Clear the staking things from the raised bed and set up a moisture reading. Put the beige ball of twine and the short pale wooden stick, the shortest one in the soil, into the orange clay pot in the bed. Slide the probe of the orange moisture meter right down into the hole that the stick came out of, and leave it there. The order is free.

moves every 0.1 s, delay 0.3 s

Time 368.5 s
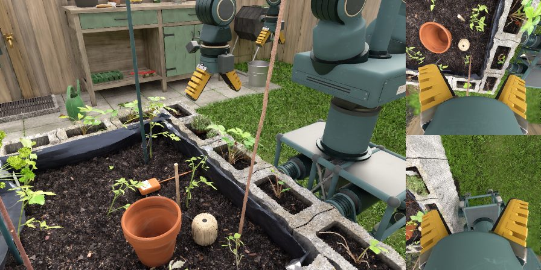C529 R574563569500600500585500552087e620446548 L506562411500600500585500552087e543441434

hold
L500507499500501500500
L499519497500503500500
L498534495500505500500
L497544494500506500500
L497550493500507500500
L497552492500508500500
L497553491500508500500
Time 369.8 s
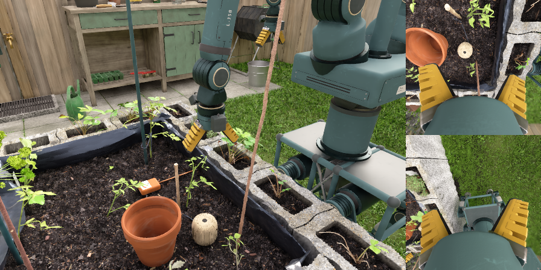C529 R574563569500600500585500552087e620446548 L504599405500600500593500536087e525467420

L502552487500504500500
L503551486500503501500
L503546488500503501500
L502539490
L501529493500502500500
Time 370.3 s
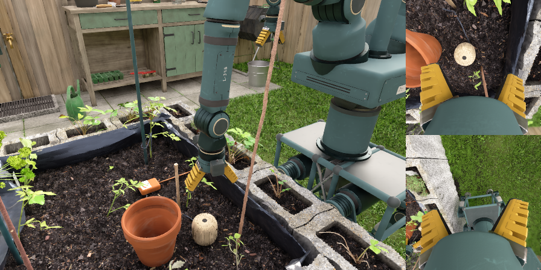C529 R574563569500600500585500552087e620446548 L505627399501600501596499528084e520493410

L501518495
L501508497
L500503499
hold
hold
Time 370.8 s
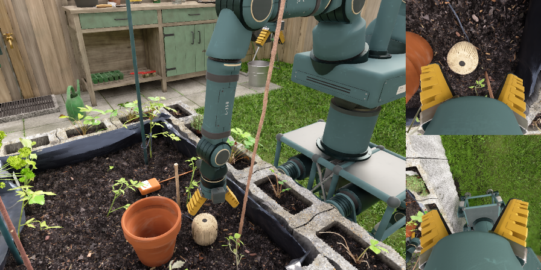C529 R574563569500600500585500552087e620446548 L506643395500600501597499525084e521511406

L500501500
L497508499
L493517498
L490524498
L490525498
L491523498
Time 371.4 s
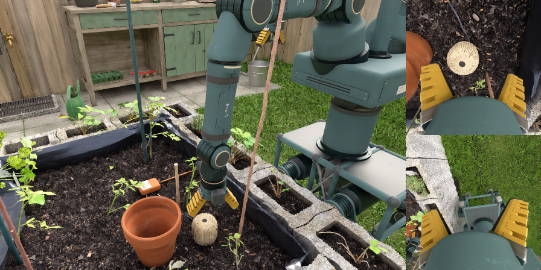C529 R574563569500600500585500552087e620446548 L506643395500600500597500525084e521513406

L492519498
L495511499
L498504500
hold
L500500500499500500460
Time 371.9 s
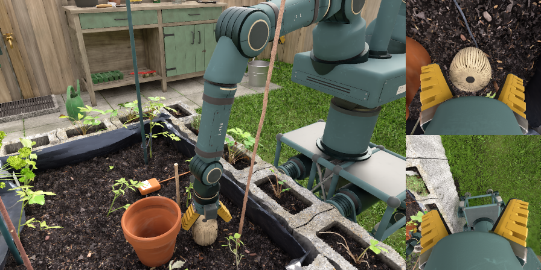C529 R574563569500600500585500552087e620446548 L501656394500600501597499525084e521526407

L500500500499500500460
L500500500500500500460
hold
L500500500500500500460
L500500500500500500460
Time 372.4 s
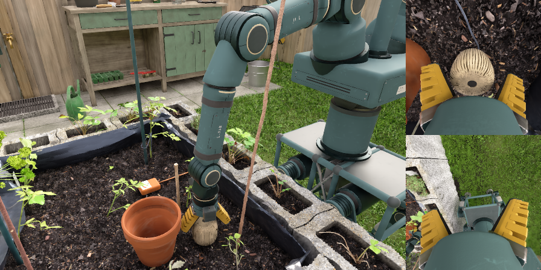C529 R574563569500600500585500552087e620446548 L500657394500600500597500525084e521527408

L500500500500500500490
L500499500500500500490
L500499500500500500490
hold
L500500500
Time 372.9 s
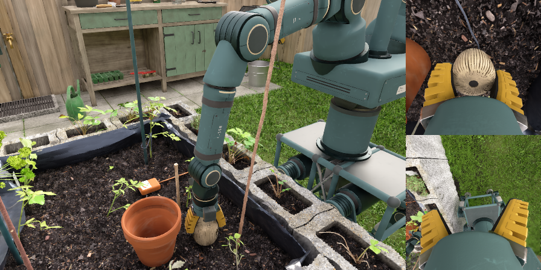C529 R574563569500600500585500552087e620446548 L501657393500600500597500525063e521527408

hold
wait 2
L502487500
L504473501
L504458501
L504449502500499500500
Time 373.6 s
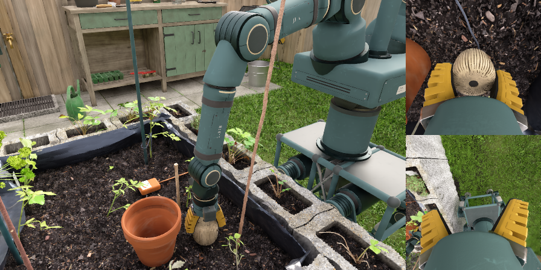C529 R574563569500600500585500552087e620446548 L501657394500600500597500525063e521527408

L500443502500498500500
L495444502501495500500e500447507
L485449499501491500500e499455512
L477455495500487500500e498465514
L471469491500483499500
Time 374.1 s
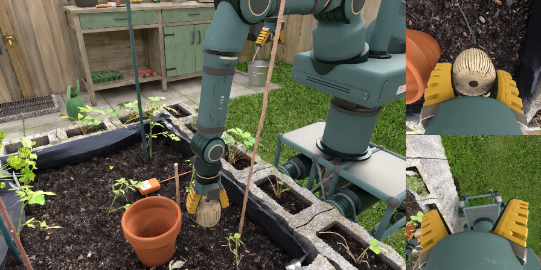C529 R574563569500600500585500552087e620446548 L502636394500600499596500527063e520505407

L467481489500481499500
L465492487500480500500
L464497486500480500500
L466501486500480500500
L466502486500480501500
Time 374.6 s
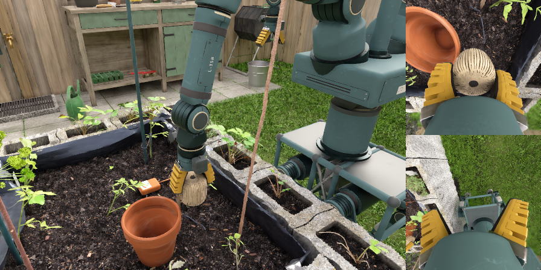C529 R574563569500600500585500552087e620446548 L491616391500600500587500549063e518491413

L467507487500481501500
L471512487500482500500
L477515491500485500500
L483514493499489500500
L492509497
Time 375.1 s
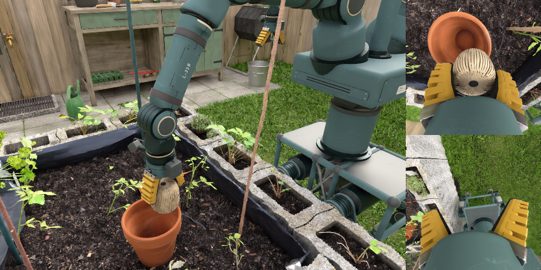C529 R574563569500600500585500552087e620446548 L473617384500600500564500576063e514502417

L498503498500498501500
L500500500
L500499500500500500500
L500500500
hold
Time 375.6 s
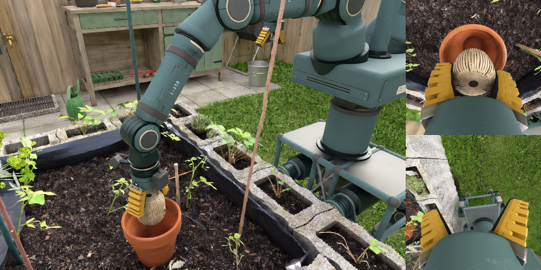C529 R574563569500600500585500552087e620446548 L465622381500600500551500586063e513514418

L501502500
L500510500
L500520500
L500528499
L500530499
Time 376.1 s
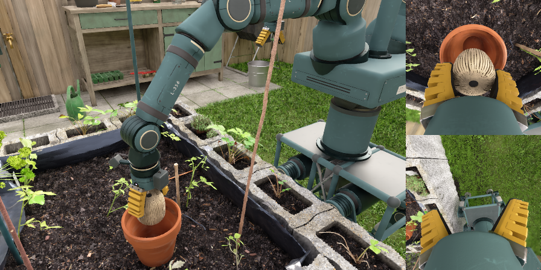C529 R574563569500600500585500552087e620446548 L465622381500600500551500586063e513514418

L500528500
L500523500500500501510
L500514500500500500506
L500505500
hold
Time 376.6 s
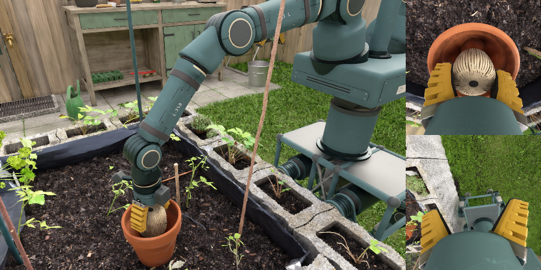C529 R574563569500600500585500552087e620446548 L465635380500600500551500586063e515529418

hold
hold
hold
hold
L500490500500496500500
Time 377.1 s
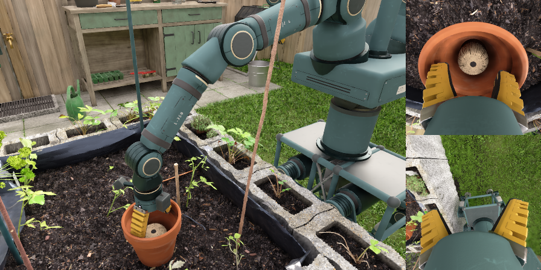C529 R574563569500600500585500552087e620446548 L466639380500600500551500586071e516534418

L500478500500491500495
L499466501500485501500
L501461503500482500491
L503463508500481500500
L505468514500480500493
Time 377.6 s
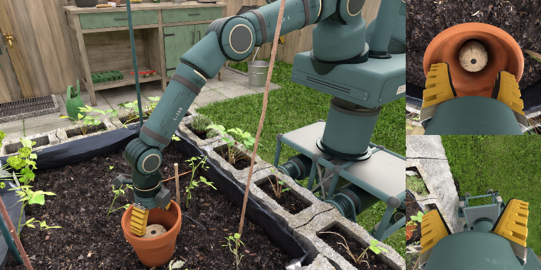C529 R574563569500600500585500552087e620446548 L465635380500600500546500589071e515529418

L507477521500480500500
L509483526500480500494
L510487531500480501500
L511489532500480501493
L511489533500480501500
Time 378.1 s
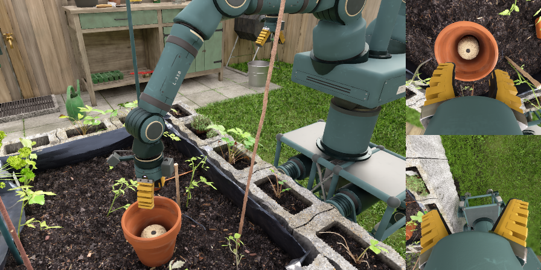C529 R574563569500600500585500552087e620446548 L467619385499600500517500599058e511506422

L511489533500480501493
L511490533500481501500
L511490533500480500493
L511493532500480500500
L509497531500480501496
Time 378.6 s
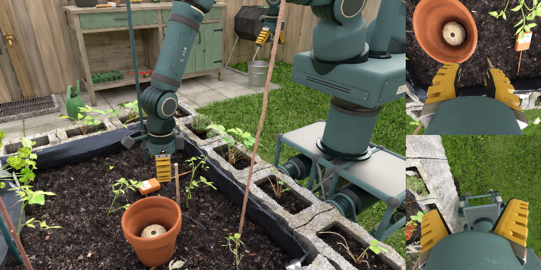C529 R574563569500600500585500552087e620446548 L472612401497600499481500598044e509492432

L508507525500483501500
L505514519500486501500
L504515512500491500500
L502510507500495500500
L501505503500498500500
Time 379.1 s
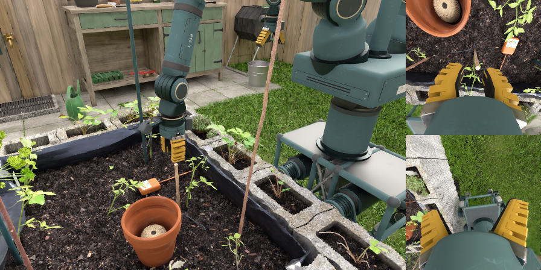C529 R574563569500600500585500552087e620446548 L477610418496600497446500584035e508485443

hold
hold
hold
L500510500500500500495
L500520501500500500492
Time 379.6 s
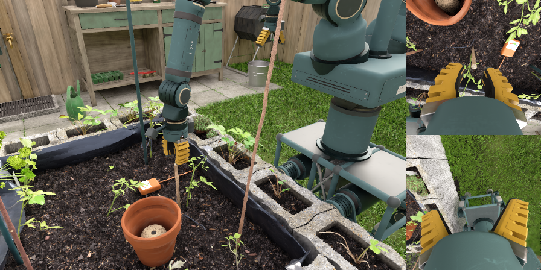C529 R574563569500600500585500552087e620446548 L478615422496600497438500578035e506488445

L501528501
L500529500
L501527500500500500493
L500522501
L500512500
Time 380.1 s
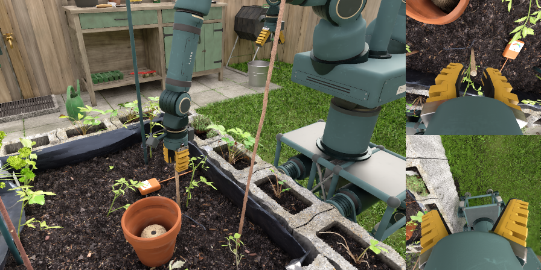C529 R574563569500600500585500552087e620446548 L478623422496600497438500578029e505494444

L500504500
hold
L500500500500500500473
hold
hold
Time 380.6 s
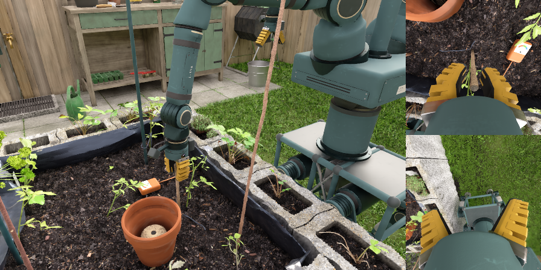C529 R574563569500600500585500552087e620446548 L479630422496600497438500578027e504503443

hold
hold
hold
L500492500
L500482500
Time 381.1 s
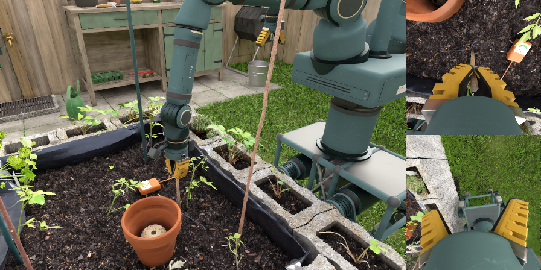C529 R574563569500600500585500552087e620446548 L479630422496600497438500578001e504503443

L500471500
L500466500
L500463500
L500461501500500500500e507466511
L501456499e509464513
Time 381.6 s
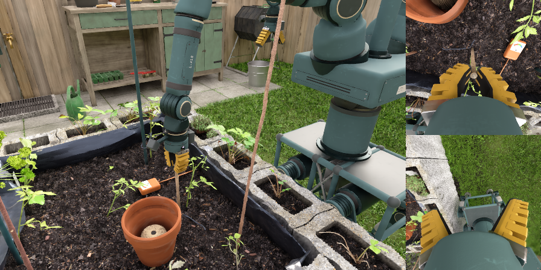C529 R574563569500600500585500552087e620446548 L479624422496600497438500578010e505496443

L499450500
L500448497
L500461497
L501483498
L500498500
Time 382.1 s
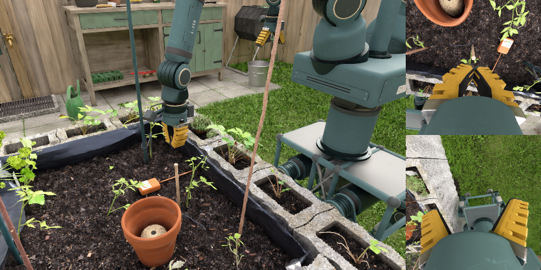C529 R574563569500600500585500552087e620446548 L478599422496600497438500578000e509478449

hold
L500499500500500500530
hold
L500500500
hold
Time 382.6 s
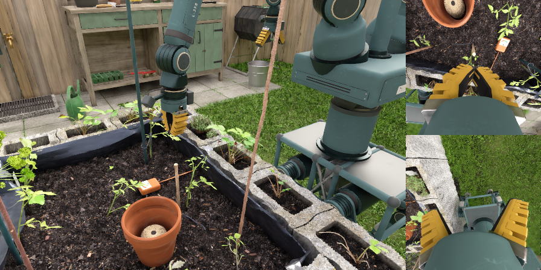C529 R574563569500600500585500552087e620446548 L479592421496600497438500578000e513470451

hold
hold
hold
hold
L500505500
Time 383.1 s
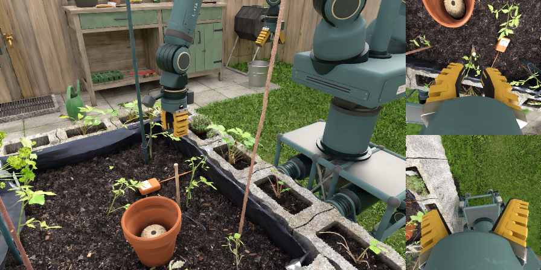C529 R574563569500600500585500552087e620446548 L479592421496600497438500578031e513470451

L500516500
L500530501501501499500
L500542502501502498500
L499548501501502498500
L499550501501502499500
L500547501501501499495
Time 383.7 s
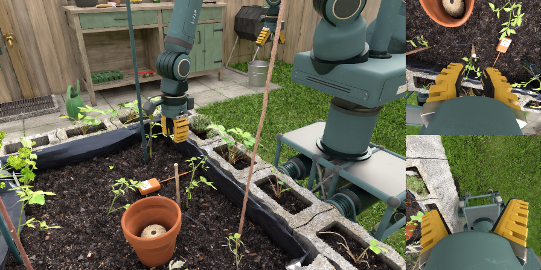C529 R574563569500600500585500552087e620446548 L479598422496600497438500579032e510475449

L500542501
L500535501500500500493
L500529500
L501521500
L500510500
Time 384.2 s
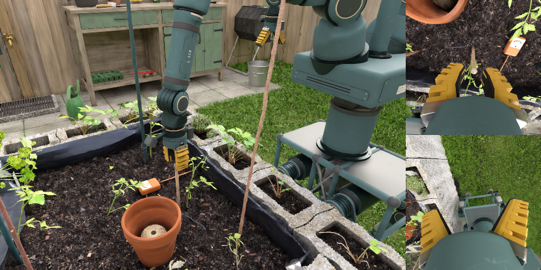C529 R574563569500600500585500552087e620446548 L479620422499600499440500580031e505496445

hold
hold
L500500500500500500474
hold
hold
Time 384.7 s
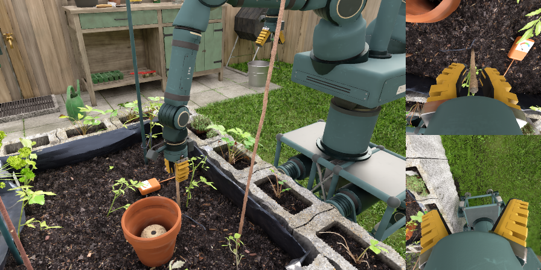C529 R574563569500600500585500552087e620446548 L478631422499600499440500580026e504504444

hold
hold
hold
hold
hold
hold
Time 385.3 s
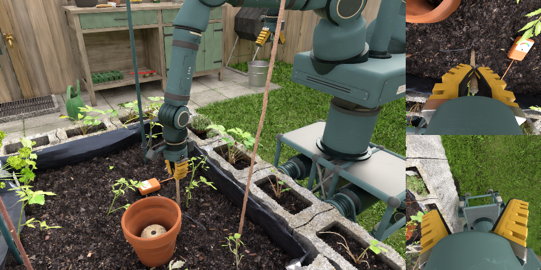C529 R574563569500600500585500552087e620446548 L478631422499600499440500580001e504504444

hold
L500495500
L500489500
L500485500
L500485500
L500486500
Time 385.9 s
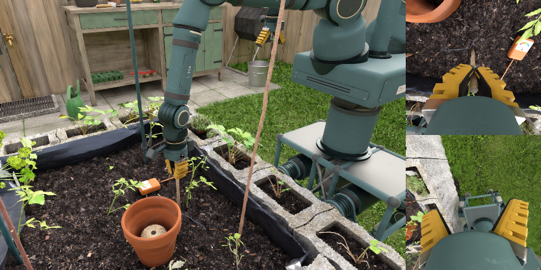C529 R574563569500600500585500552087e620446548 L478630422499600499440500580000e504503444

L500487500
L500492500
hold
hold
L500489500
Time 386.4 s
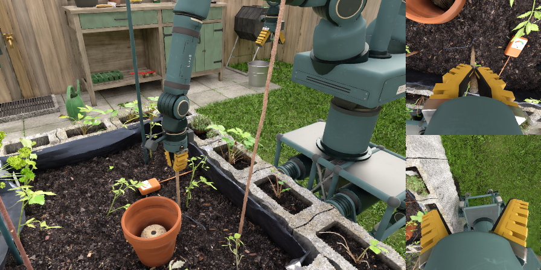C529 R574563569500600500585500552087e620446548 L479622422499600499440500580000e504497445

L500478500
L500468500
L500465500
L500457500
L500451499
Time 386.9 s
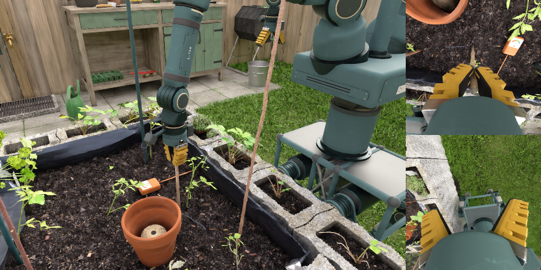C529 R574563569500600500585500552087e620446548 L478616422499600499440500580000e505492446

L501449497
L501448495
L501449493
L501450490500500500500
L503453482500500501500
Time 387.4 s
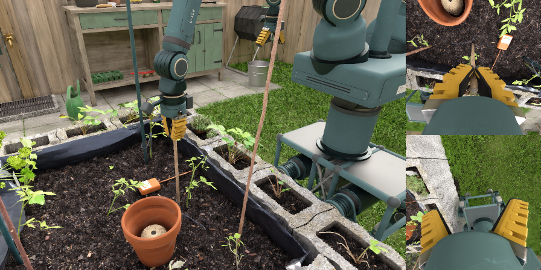C529 R574563569500600500585500552087e620446548 L479593421499600499440500580000e511473449

L504458473499501502500
L506471462499501503500e514485487
L507483455498501504500
L508491450498502504500
L508496451498502504500
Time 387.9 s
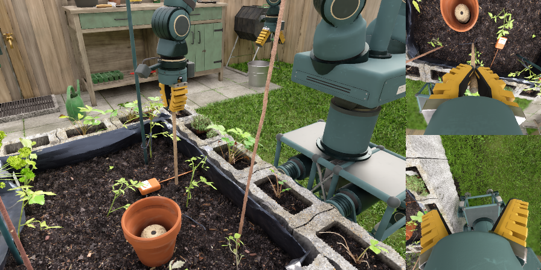C529 R574563569500600500585500552087e620446548 L480569412497600498441500581000e522456449

L507498458498501504500
L506499465498501504500
L503499477
L502500487
L501500495
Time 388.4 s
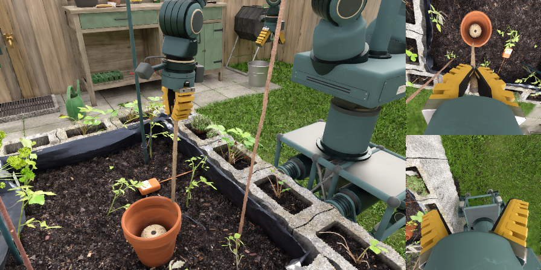C529 R574563569500600500585500552087e620446548 L484565391490599495443498582000e525455438

hold
hold
L505504506497500503500
L511509511493500506500
L515514515491499507500
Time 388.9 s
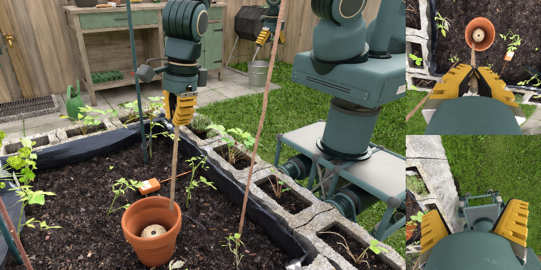C529 R574563569500600500585500552087e620446548 L486565384488599495444498583000e526456434

L516517515491499507500
L515520514492500507500
L511523508494500505500
L506525501496500503500
L502529500498500503500
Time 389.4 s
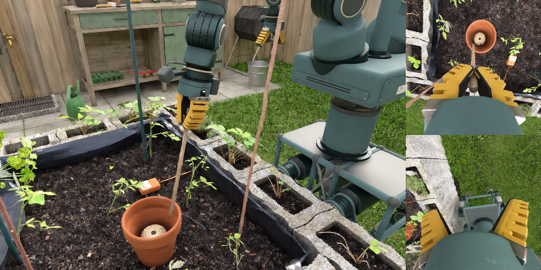C529 R574563569500600500585500552087e620446548 L491571389479596483443502582000e530452433

L501534499498500503500
L500538497498500504500
L496537496499500504500
L495535494500500504500
L494532493
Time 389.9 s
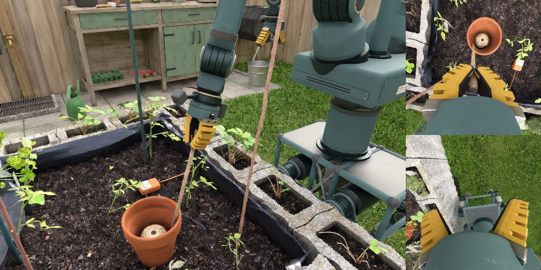C529 R574563569500600500585500552087e620446548 L494587391473593475443505582000e535460414

L494529492501501502500
L493526492501501502500
L495522493
L497512496500500501500
L499505499500500501500
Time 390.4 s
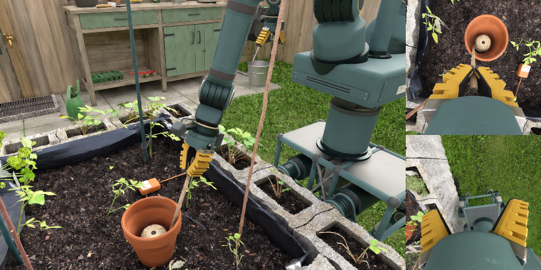C529 R574563569500600500585500552087e620446548 L491604387468592476443502582000e535477401

hold
hold
L500500500500500500528
hold
hold
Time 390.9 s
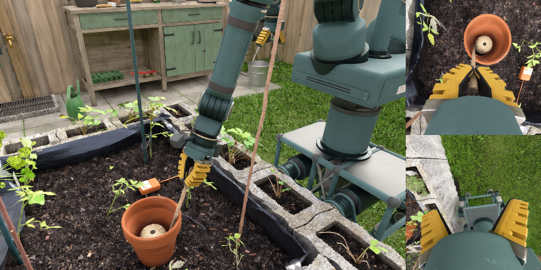C529 R574563569500600500585500552087e620446548 L490608386466591476443501582000e535484397

hold
hold
hold
L501498500
L504489503
L508477506
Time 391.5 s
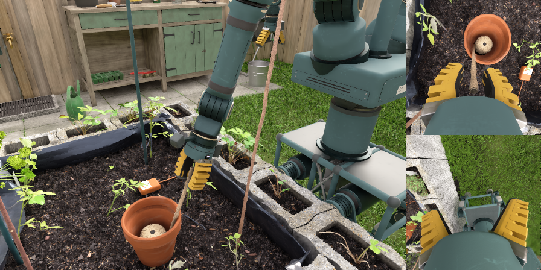C529 R574563569500600500585500552087e620446548 L490608386466591476443501582035e535484397

L509464512501500499500
L508459517502501497517
L499467520503501495500
L491481520504501494500e485479533
L485489522504502494500e478487539
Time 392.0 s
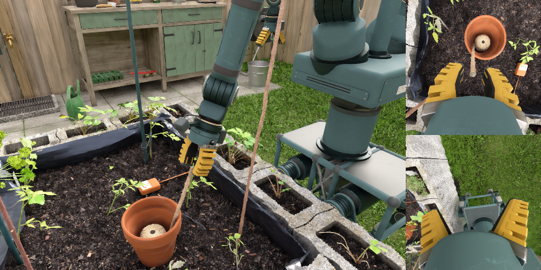C529 R574563569500600500585500552087e620446548 L493600388467591476443501582035e537475400

L483495524504502494509e472494545
L478507531503501495500e465506550
L475521536503501495503
L477532536502501496500
L477536537502501497500
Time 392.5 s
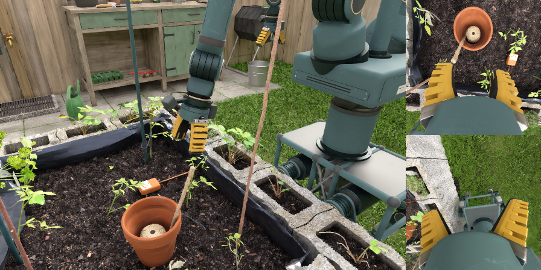C529 R574563569500600500585500552087e620446548 L488589401476596484446500584061e529464418

L479539535501500497500
L480540535501501498503
L481541534501501499500
L481541532501500499500e482544539
L481541533501500499500e485545546
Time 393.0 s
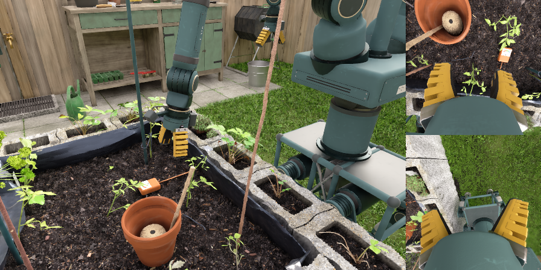C529 R574563569500600500585500552087e620446548 L476607419482598488446501584069e511478439

L480541534501501499503e490547546
L481541532501500499500e495548540
L481540532501500499500
L481540532501500499500
L482539531501501499500
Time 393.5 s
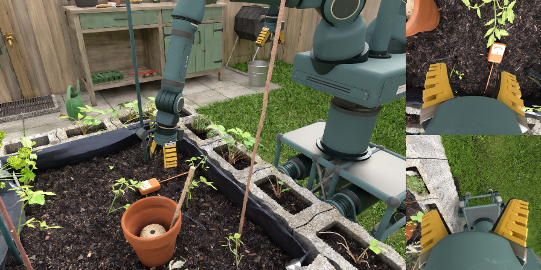C529 R574563569500600500585500552087e620446548 L465628435484598490447500585073e502501460

L484534527
L487527521500500499503
L492518514
L496510508
L498504503
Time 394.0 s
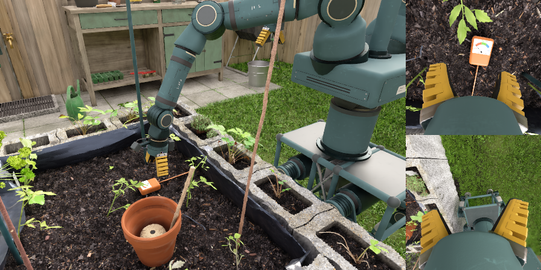C529 R574563569500600500585500552087e620446548 L456647451486599492448500585073e504527477

hold
hold
hold
hold
L499510499500500500497
L497519497
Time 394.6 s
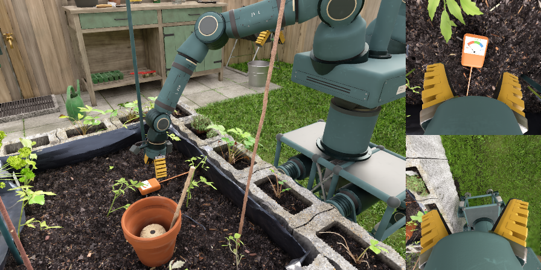C529 R574563569500600500585500552087e620446548 L454651454487599492448500585077e506535480

L497528496
L496529496500501500493
L497527497
L497520498501500501500
L499512499
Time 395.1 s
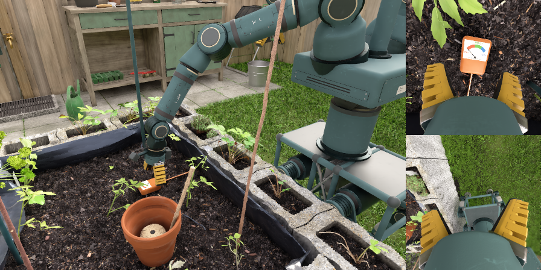C529 R574563569500600500585500552087e620446548 L453657453487599491447500585077e509543477

hold
L499500500
L500500500500500500460
L500500500500500500460
L500500500500500500460
L500500500500500500460
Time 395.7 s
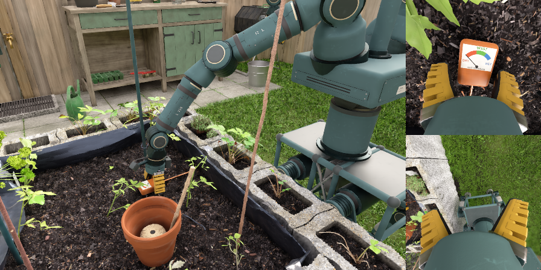C529 R574563569500600500585500552087e620446548 L453666452487599492448500585071e513555472

L500500500500500500490
L500500500500500500490
L499500500500500500490
hold
L500500500
